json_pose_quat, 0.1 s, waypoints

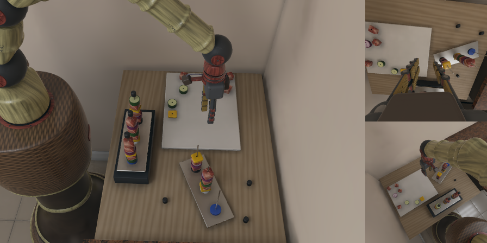R 633 -84 212, 0 0 -100, -3 -100 0, 42. Base. Camera 439 -770 1138, 9 58 -81, 99 -13 1
{"arm": {"position": [0.633, -0.084, 0.212], "rotation": [0.002, 1.000, -0.014, 0.000], "gripper": 0.042}, "base": [0.000, 0.000, 0.000]}

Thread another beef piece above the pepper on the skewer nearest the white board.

{"arm": {"position": [0.656, -0.040, 0.191], "rotation": [-0.001, 0.997, -0.081, 0.004]}}
